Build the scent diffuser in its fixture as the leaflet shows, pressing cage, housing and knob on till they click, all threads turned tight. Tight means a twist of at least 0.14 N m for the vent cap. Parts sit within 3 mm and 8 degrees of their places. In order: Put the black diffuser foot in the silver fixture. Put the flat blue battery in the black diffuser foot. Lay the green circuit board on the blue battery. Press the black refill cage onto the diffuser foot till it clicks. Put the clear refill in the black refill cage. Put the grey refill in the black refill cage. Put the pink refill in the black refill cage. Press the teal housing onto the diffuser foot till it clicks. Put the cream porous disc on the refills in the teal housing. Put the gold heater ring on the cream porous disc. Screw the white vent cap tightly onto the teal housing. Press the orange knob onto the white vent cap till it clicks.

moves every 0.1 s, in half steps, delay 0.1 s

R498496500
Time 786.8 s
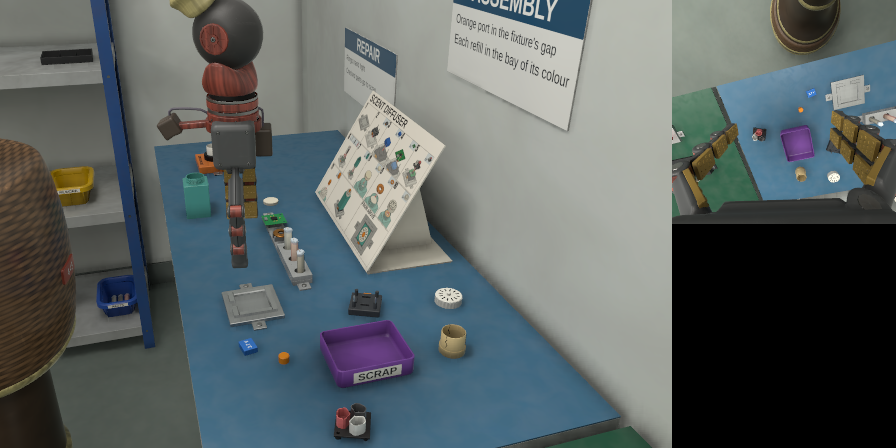C527 R469603440500600500489500599132e403453457

B503499500
B511497500
B519495500
B524494500
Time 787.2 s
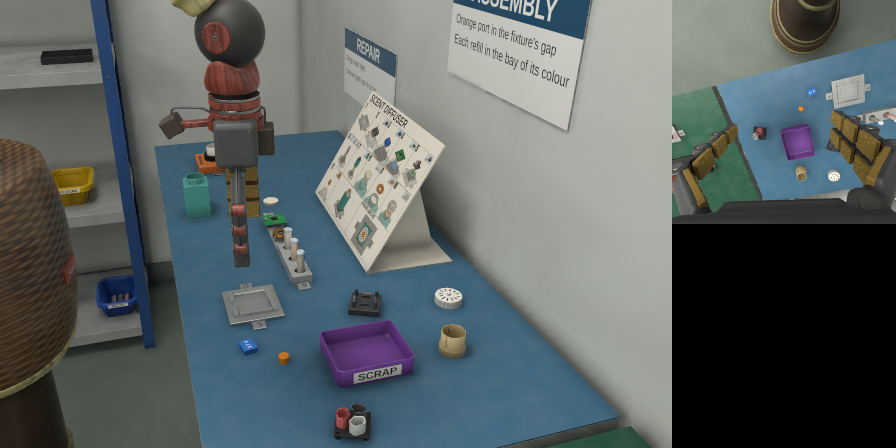C527 R471602440500600500489500599132e405454457

B522495500
B515496500
hold
hold
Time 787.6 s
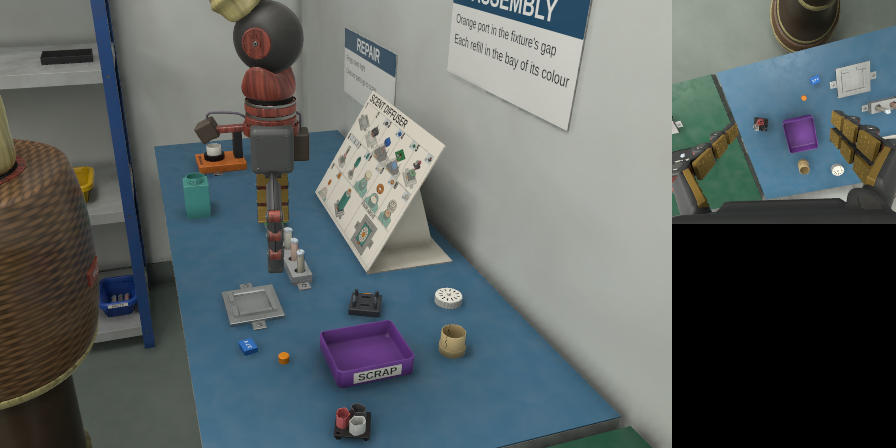C527 R481604439499600500489500599132e414454456

hold
hold
R506502502
hold
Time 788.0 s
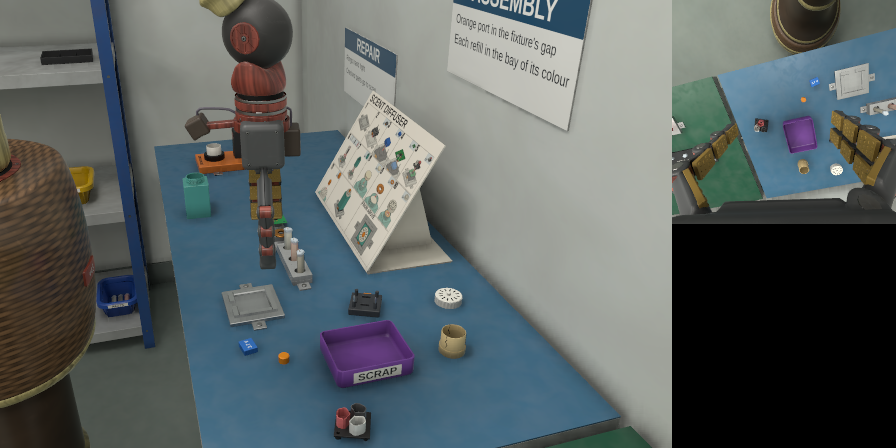C527 R479602439500600500489500599132e413453456

hold
hold
hold
R502492508500500500460
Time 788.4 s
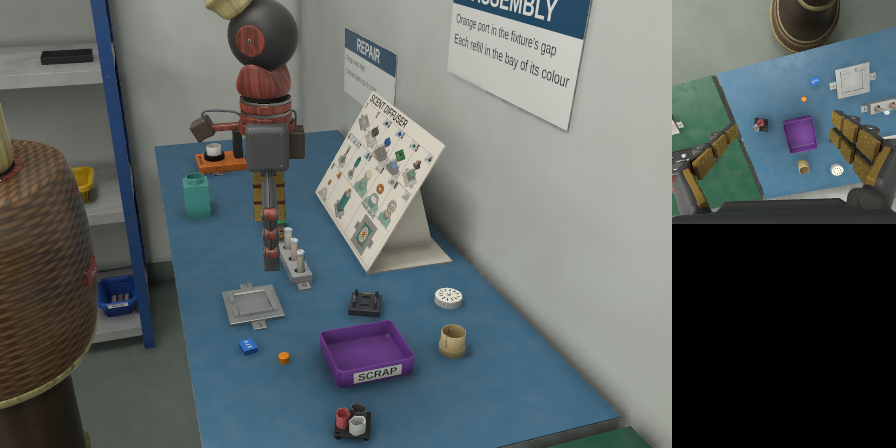C527 R479603439499600500489500599132e413453456

R509492516500504500460
R519498533500514500460
R526510547500526500500
R538526565500542500500
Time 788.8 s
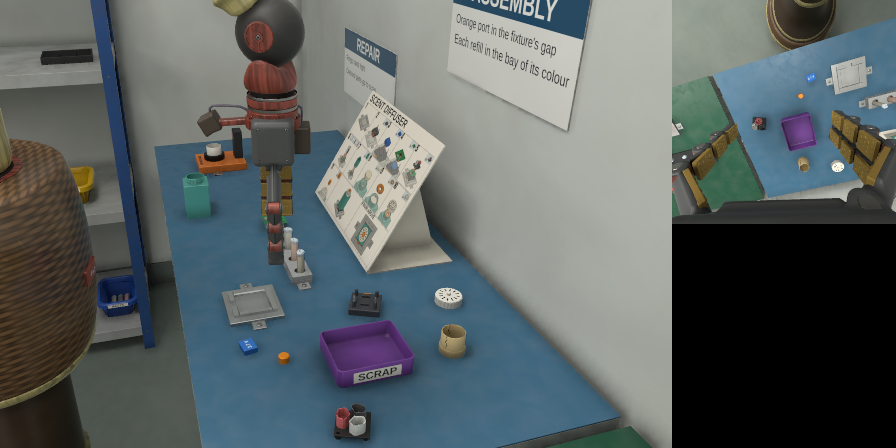C527 R482603443499600500495500600132e415454457

R547540578500558498460
R551554588500576498460
R555560594502590498460
R555564594502596498462
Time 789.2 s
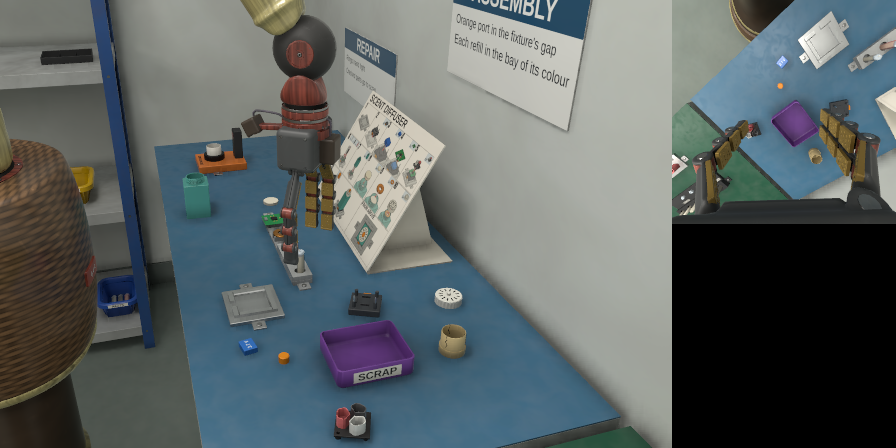C527 R492612458499600499538501592103e424460464

R555564592502598498500
R553566590500598498500
R553570588500598496500
R551572586500592496500
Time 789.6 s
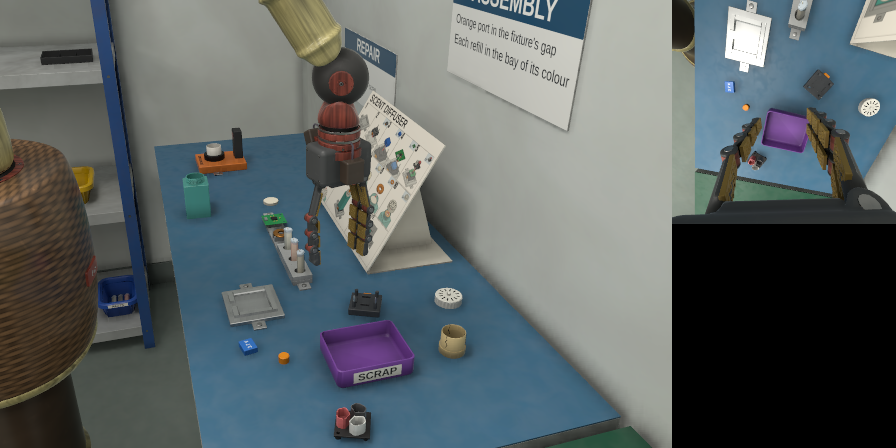C527 R503626477499600499588502548070e437472473

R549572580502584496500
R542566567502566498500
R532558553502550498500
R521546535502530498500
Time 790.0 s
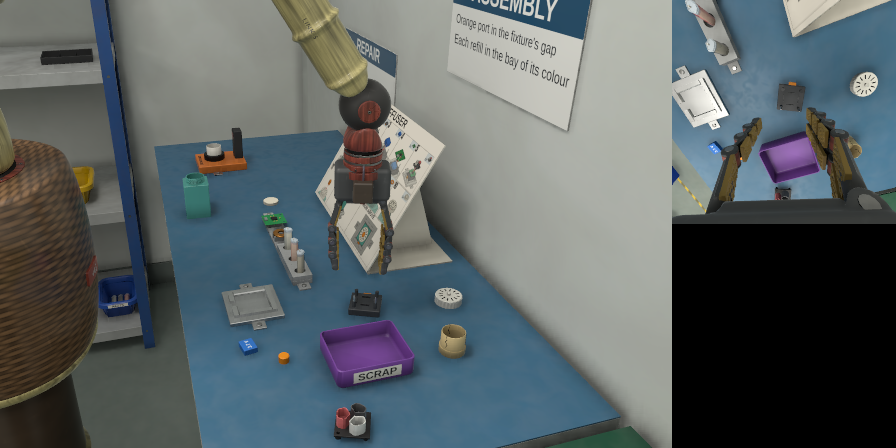C527 R514642493499600499600501493070e449490484

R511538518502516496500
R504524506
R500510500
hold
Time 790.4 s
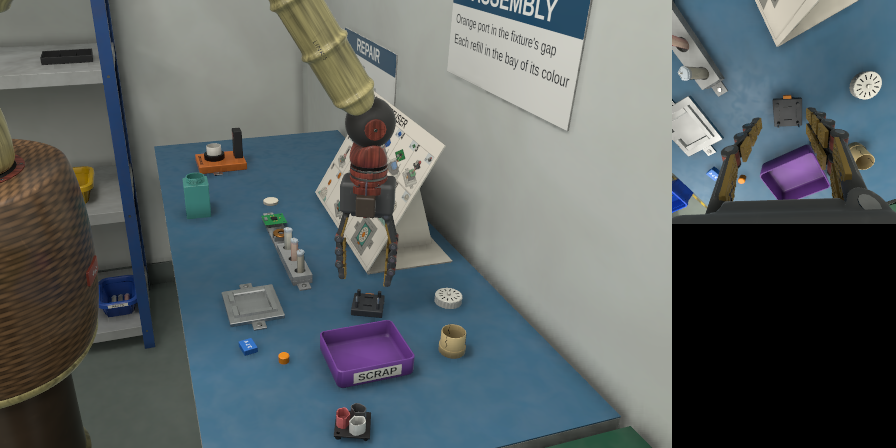C527 R515648496500600500599500486070e451494486

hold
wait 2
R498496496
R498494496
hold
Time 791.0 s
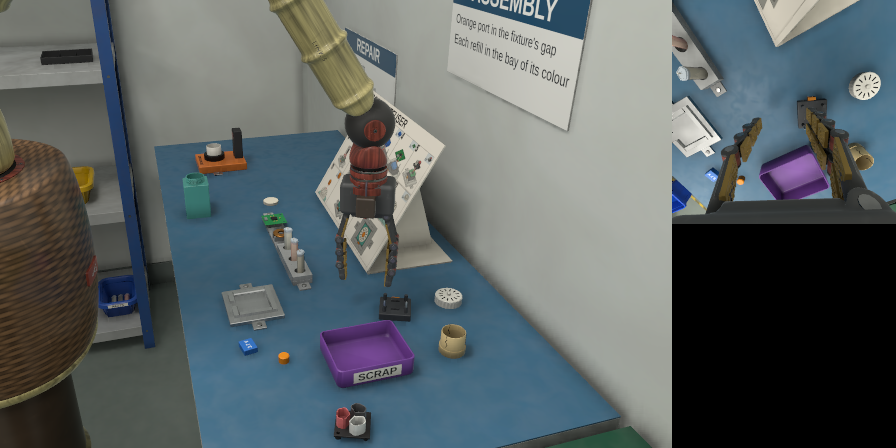C527 R515648496500600500599500486070e451494486

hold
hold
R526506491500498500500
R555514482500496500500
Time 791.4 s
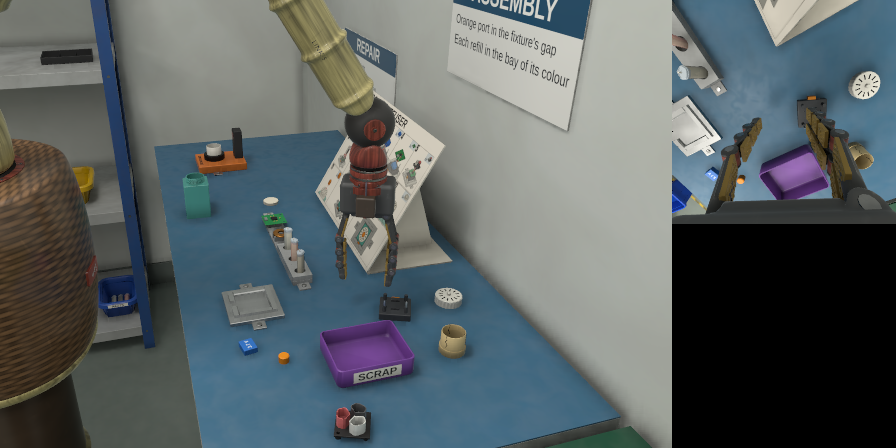C527 R516648496500600500599500486070e452495486

R571520478500494502500
R561522480
R536530487
R510538494500498498500
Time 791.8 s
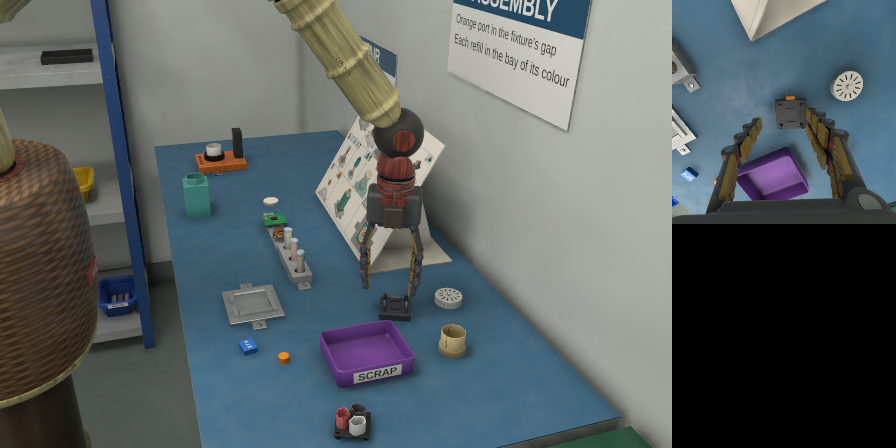C527 R528652493499600500599501489070e457504484

R496538500
R496532500
R498520498
hold
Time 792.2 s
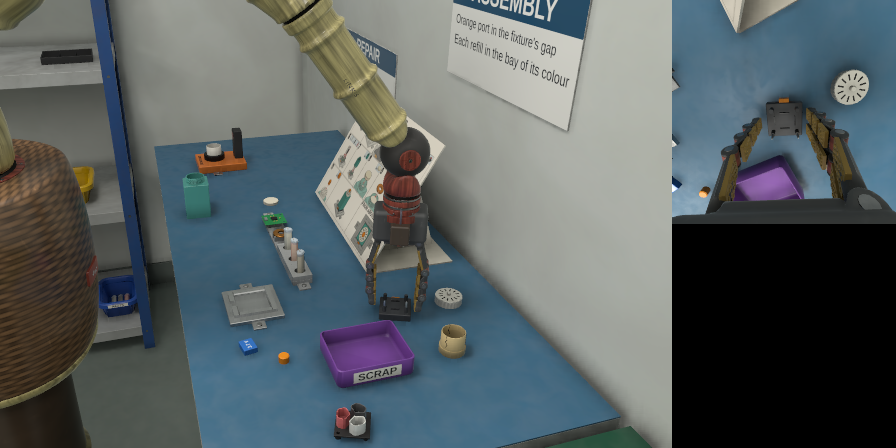C527 R529660492499600500600501490070e460512484

hold
hold
hold
hold
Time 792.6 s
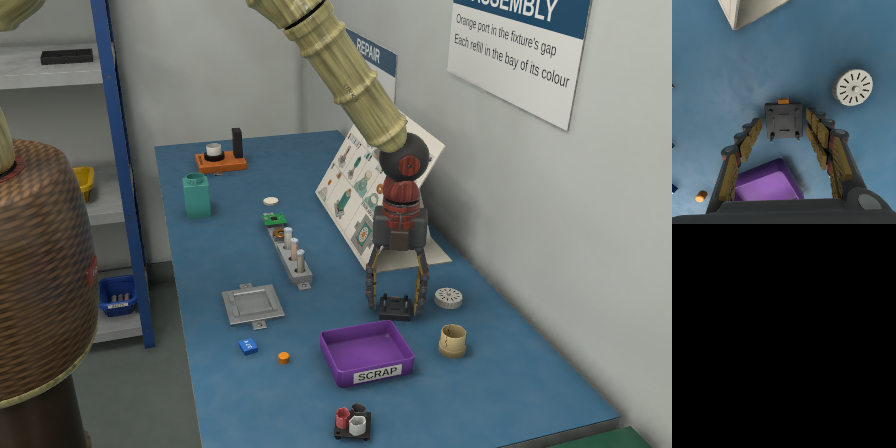C527 R529661492499600500600500490070e460512484

R500498500500500498484
hold
R498498500
hold
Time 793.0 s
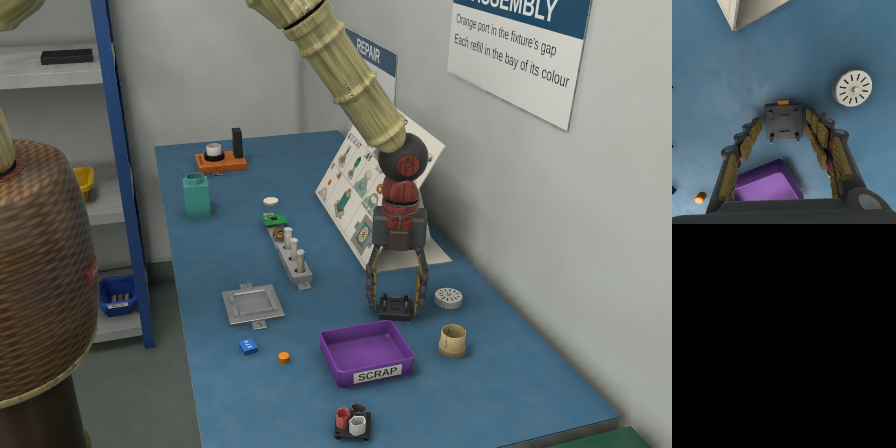C527 R529661492500600500600500490066e460512484

hold
hold
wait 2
R498496498502500500495
hold
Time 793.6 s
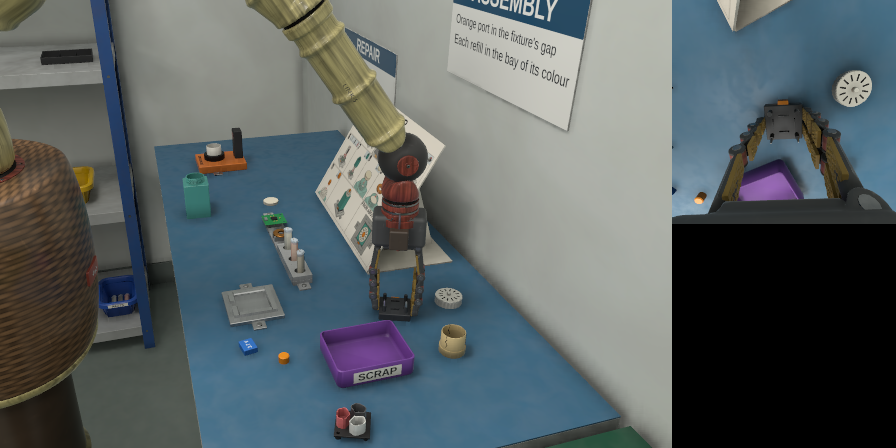C527 R529661492500600500600500490057e460512484

hold
R494476498
R488456498500496500500
R476446499500484500500
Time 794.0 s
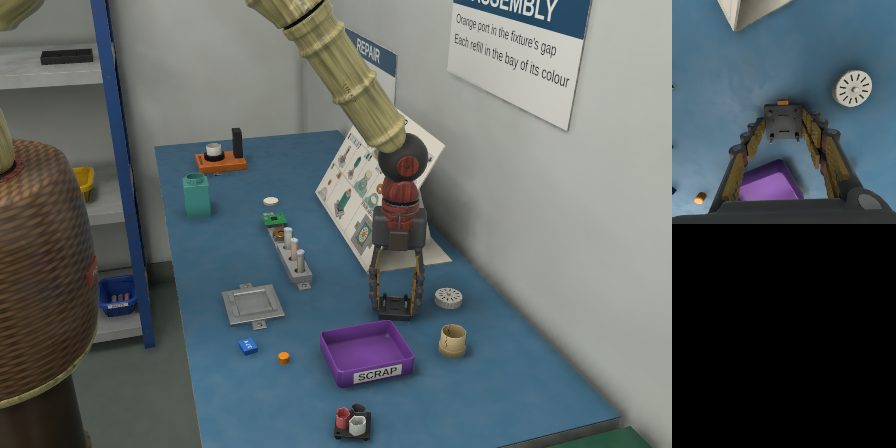C527 R529660492500600500600500490057e459511484

R454456500500470502500
R432466502500450502500
R416470503498432500500
R402476505498416500500
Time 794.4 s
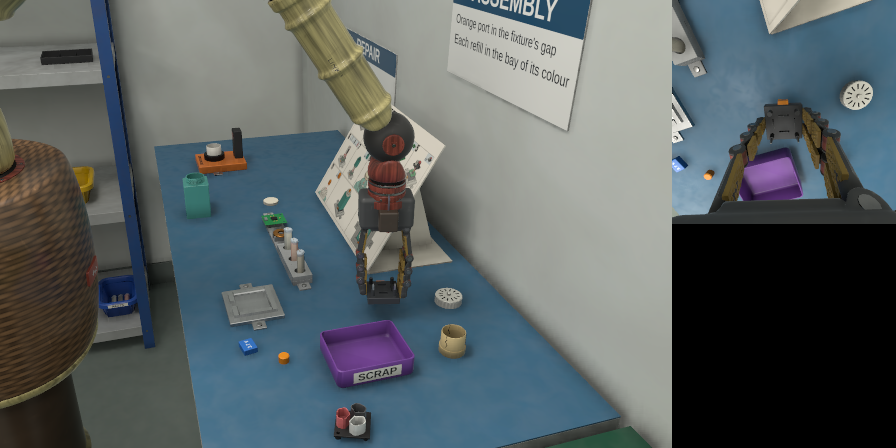C527 R521652493500600500600500510057e454500484

R394480505500404502500
R390486504500398504500
R394492505500396502500
R394498505500396502500
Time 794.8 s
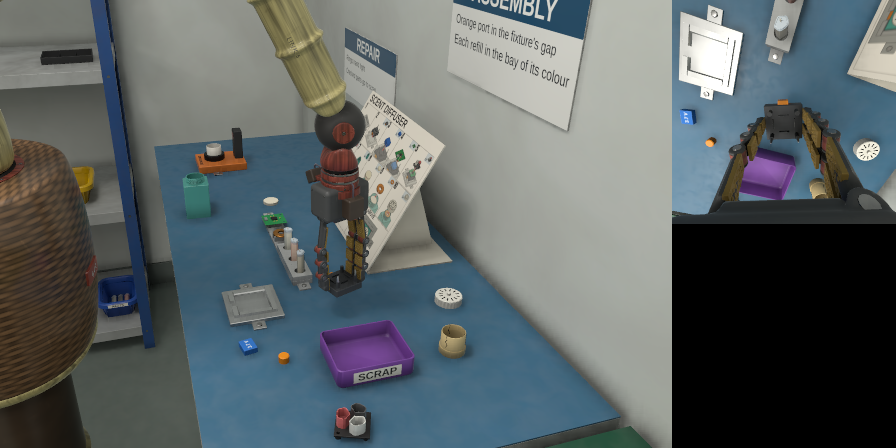C527 R498648494501600500568500574057e444486486

R392502504500396502500
R392506504498402502500
R394510505498410500500
R408514503500428500500
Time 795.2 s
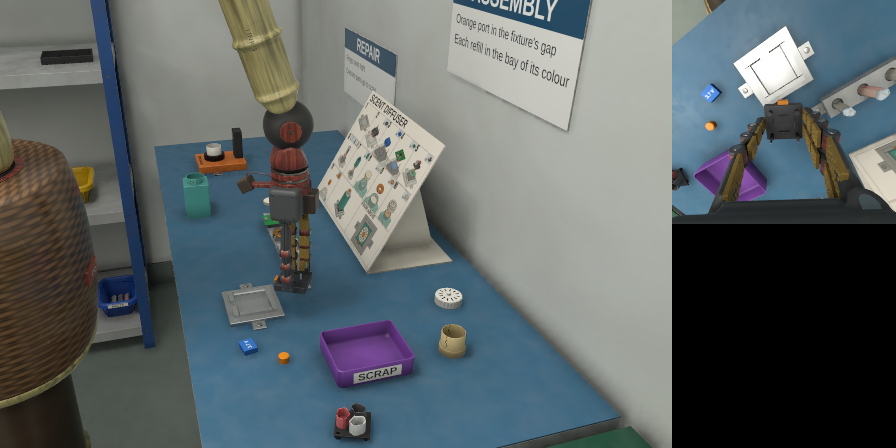C527 R480649495500600500512500599057e439482487

R426516502500448502500
R452520500500470502500
R470524499500484502500
R484518499
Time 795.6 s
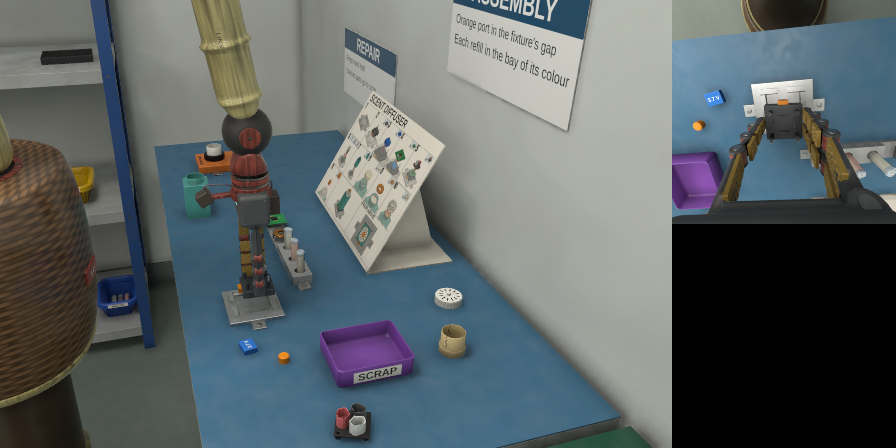C527 R465652496500600499473501596057e436482490

R494508498
hold
R498498498
hold
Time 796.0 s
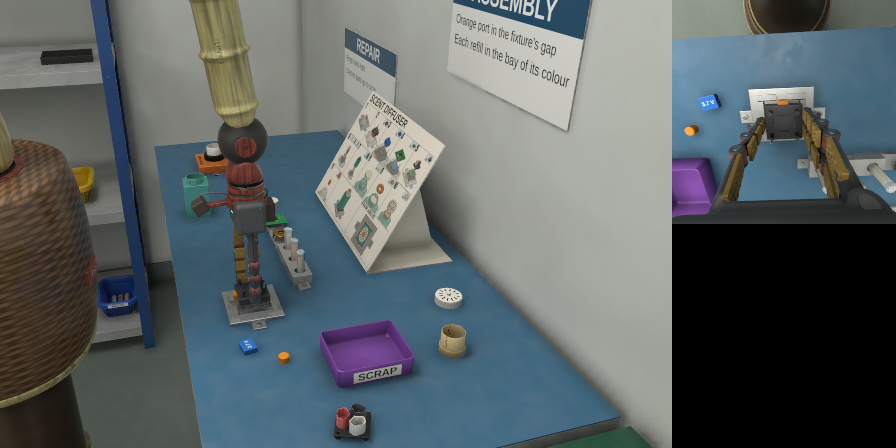C527 R463655496500600500470500596057e438484490

hold
R498502496
R496506494
R496506494
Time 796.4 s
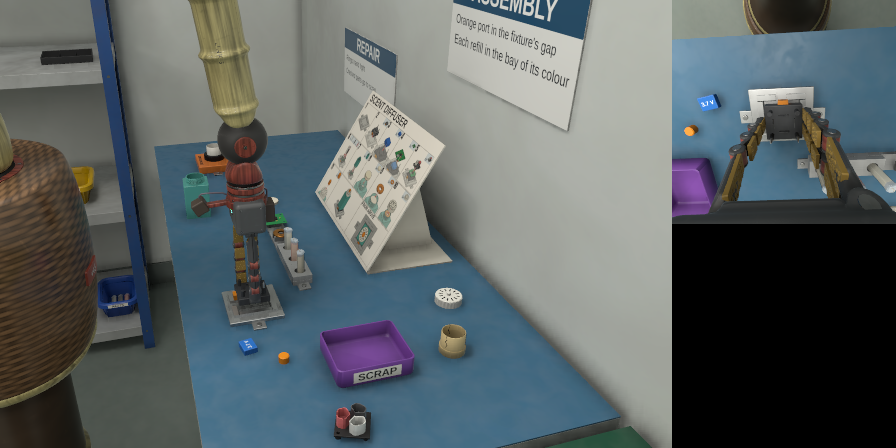C527 R463656496500600500471500596057e438485490

Re514504498
hold
hold
hold
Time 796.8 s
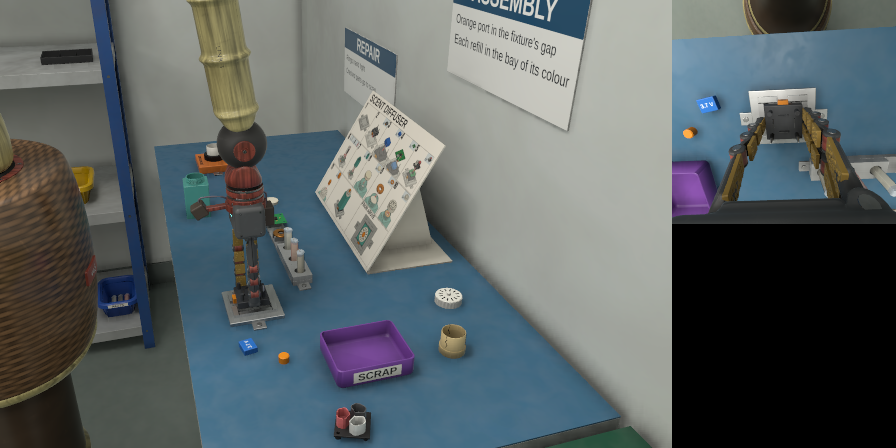C527 R463657496500600500471500596057e439485490

R500498498
R500502498
R500504496
R498506496
R498508498
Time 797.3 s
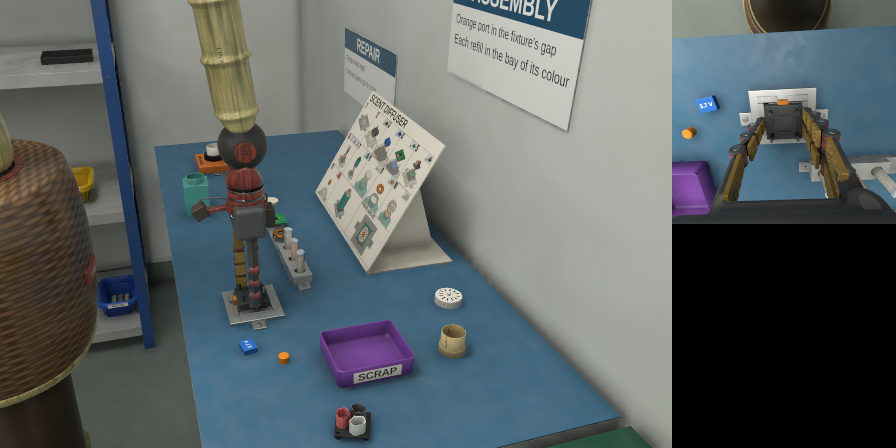C527 R463658496500600500471500596057e439486490

R498508498
R498506498
hold
R498502498500500498500
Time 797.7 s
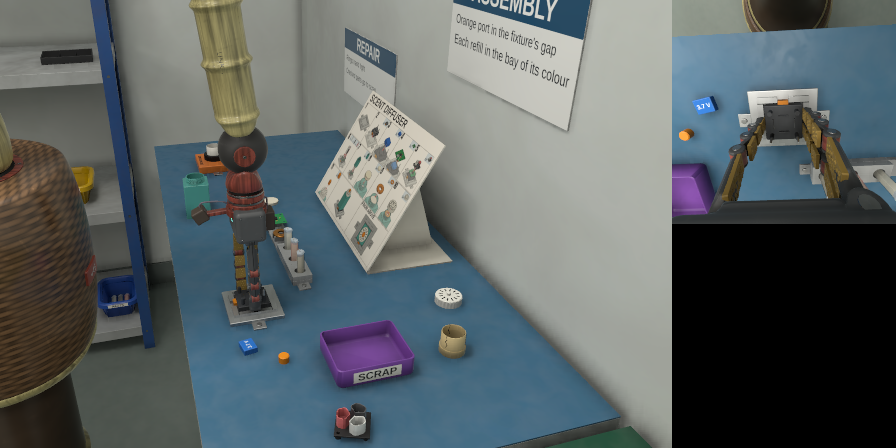C527 R463659495500600500470500596057e440487490

hold
hold
hold
R498498498500500500511
R498496498
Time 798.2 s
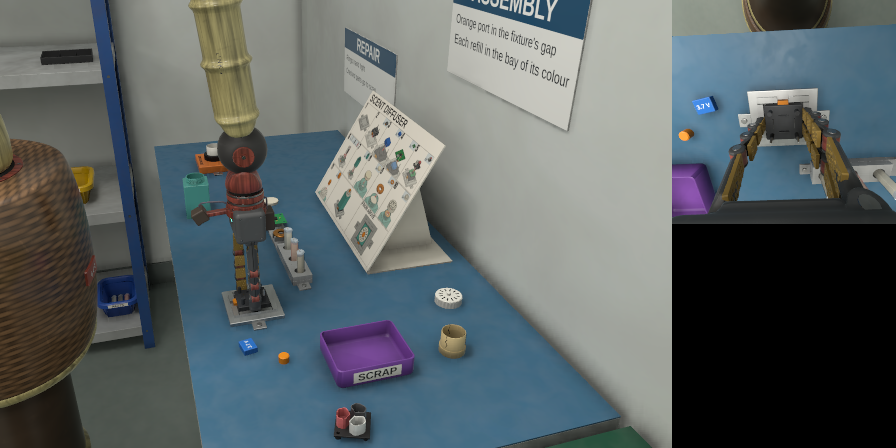C527 R463659495500600500470500595057e440487490

hold
hold
hold
hold
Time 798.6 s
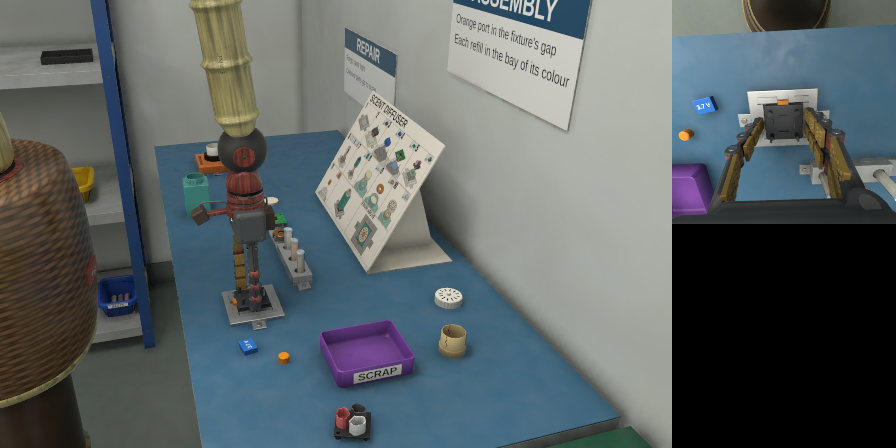C527 R463659495500600500470500595068e440487490

hold
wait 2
R498466498
R498438496
R500436490500496500500
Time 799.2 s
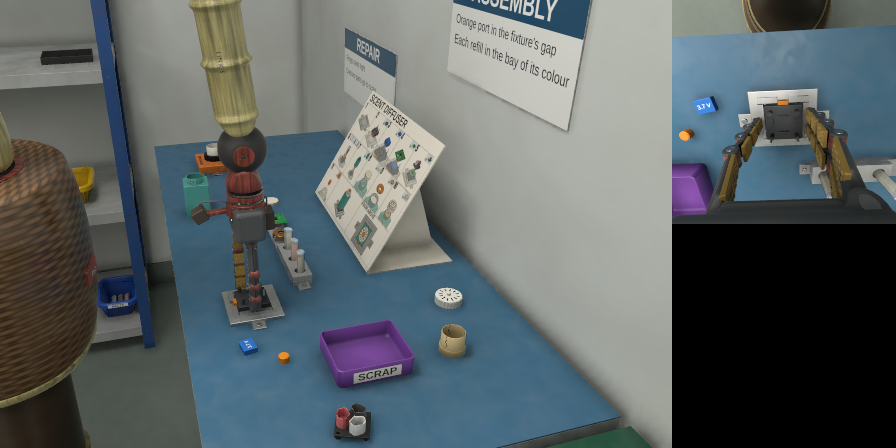C527 R463657495499600500470500595068e439486490

R497462480500488502500
R499480464498462506500
R506484450494436508500
R506488440490412510500
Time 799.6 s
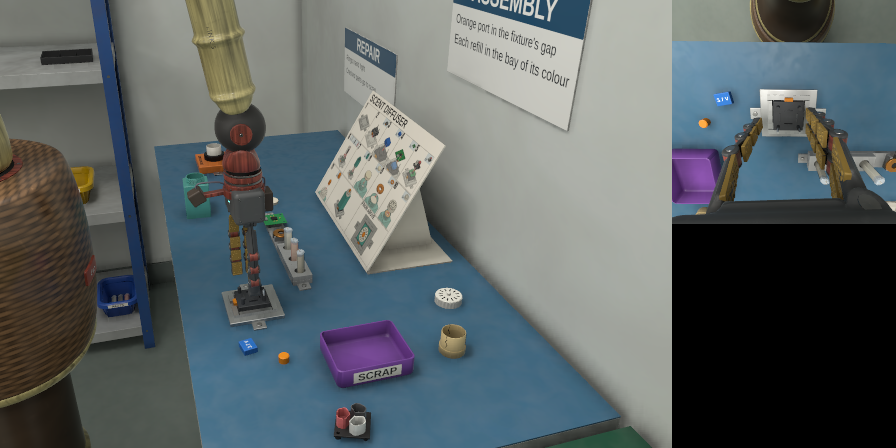C527 R462648492499600500460500592068e435478486

R504492436488398512500
R502494436484392509500
R502498438482392507500
R502502440480390503500
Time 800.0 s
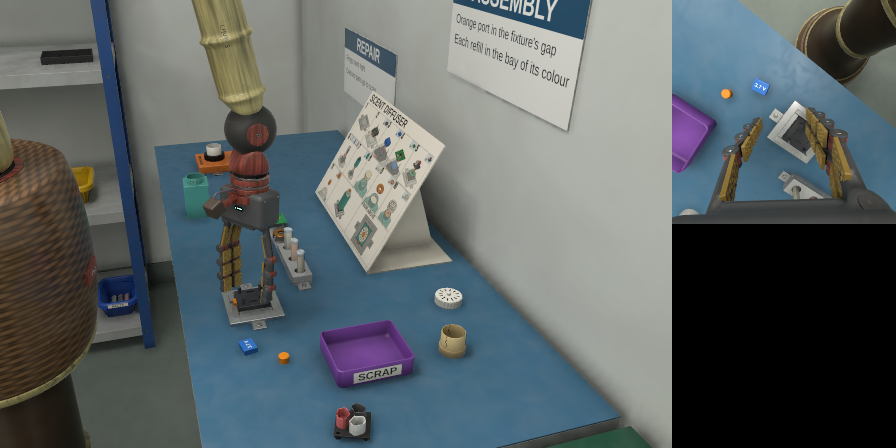C527 R464647480495599490412500548068e436478482

R504506440480392501500
R504512442482400497500
R504518446486416496500
R501524460490442496500
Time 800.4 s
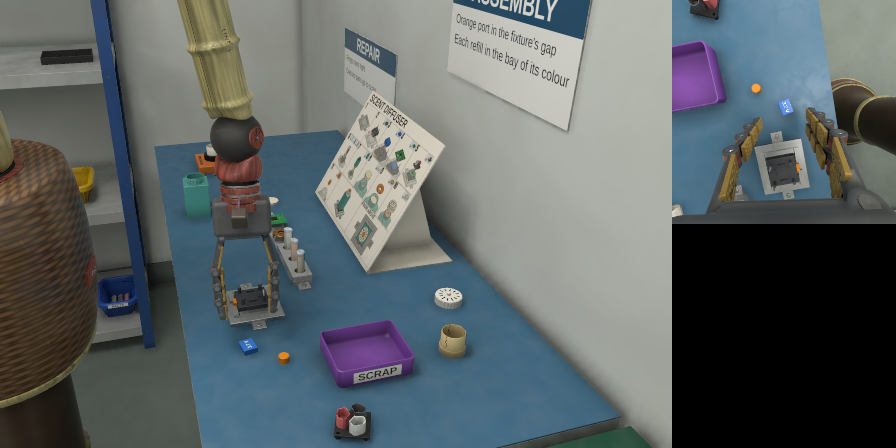C527 R465649468505597477403500476068e432481480

R501528476494468496500
R500522490498488498500
R498512496
hold
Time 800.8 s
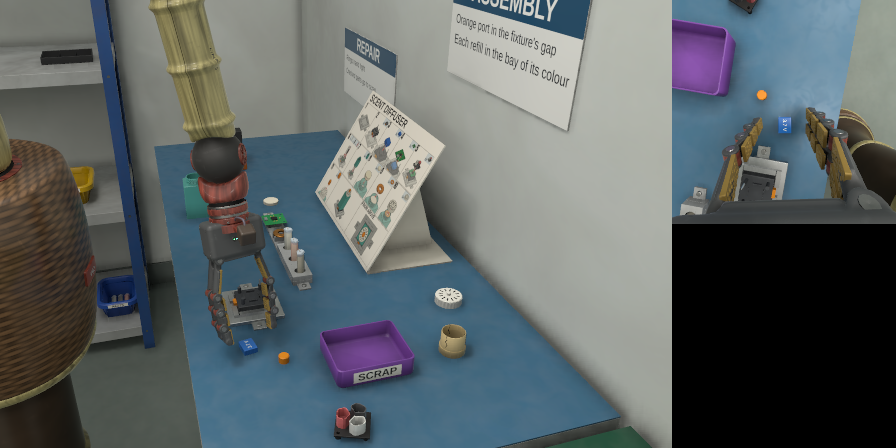C527 R466654463514596476413500450068e427487477

R496498500
hold
hold
hold
